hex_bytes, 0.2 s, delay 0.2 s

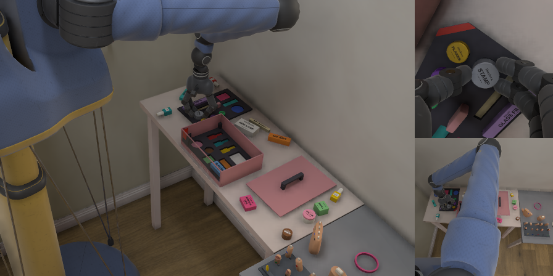R 23 1293 1650, 0 100 -1, -92 0 40, 28, tips 0 -26 177, 15 24 178, -15 24 178. Camera 1325, 3 65 76, 100 -4 0

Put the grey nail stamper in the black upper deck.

800800800800800800D4F8007B081B80083480D80084F816
